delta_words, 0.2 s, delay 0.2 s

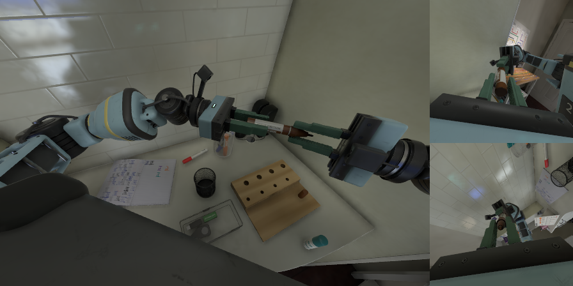R 165 198 206, -84 10 54, -13 92 -37, 20. L 98 199 230, 95 -1 -32, -32 -8 -94, 29. Base. Head 19 48. Camera 571, 0 74 67, 100 0 0

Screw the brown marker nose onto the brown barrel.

R right 0 tipaway 15 tipright 5 close 20 L right 0 tipnear 42 cw 1 tipleft 15 B500500500 E499500
